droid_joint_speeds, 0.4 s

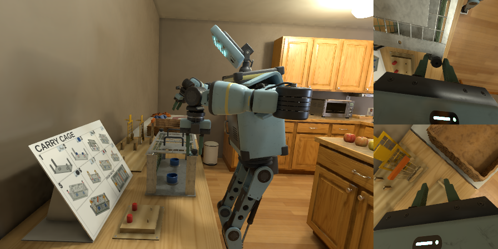R joints 111 69 -92 128 -112 95 92, 428 -363 1119, 41 -28 -87, -58 -82 -1, 40. L joints 73 88 -63 123 -90 90 -58, 324 432 1037, 0 -1 -100, -100 5 0, 35. Torso joints 506. Base. Camera 374 1173 1270, -2 -98 -17, -100 1 5

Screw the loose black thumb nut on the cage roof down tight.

[0.00, 0.00, 0.00, 0.00, 0.00, 0.00, 0.00, 0.63, -0.08, 0.01, 0.07, 0.00, 0.01, -0.01, 2.05, 0.68, 0.000, 0.000, 0.000, 0.000]
